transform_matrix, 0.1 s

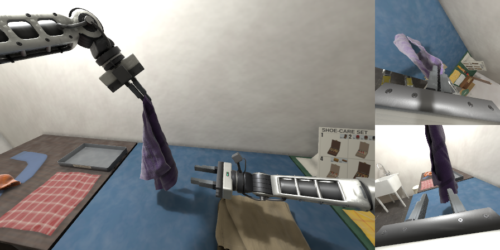R 444 -45 1017, 31 95 -9, 95 -31 0, 47. L 537 118 1266, 16 -51 -85, 25 -81 53, 3. Base. Head -2 28. Camera 131 -3 1384, 88 -3 -47, -4 -100 0
right matrix: 0.026 0.952 0.306 0.444 0.090 -0.307 0.947 -0.045 0.996 0.003 -0.093 1.017; gripper: 0.047
left matrix: 0.953 0.254 0.163 0.537 0.302 -0.808 -0.505 0.118 0.003 0.531 -0.847 1.266; gripper: 0.003
base: 0.000 0.000 0.000
head: -0.035 0.488

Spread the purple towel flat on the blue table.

right matrix: 0.023 0.959 0.281 0.442 0.081 -0.282 0.956 -0.041 0.996 0.001 -0.085 1.018
left matrix: 0.976 0.182 0.118 0.536 0.217 -0.828 -0.518 0.118 0.003 0.531 -0.847 1.266; gripper: 0.000
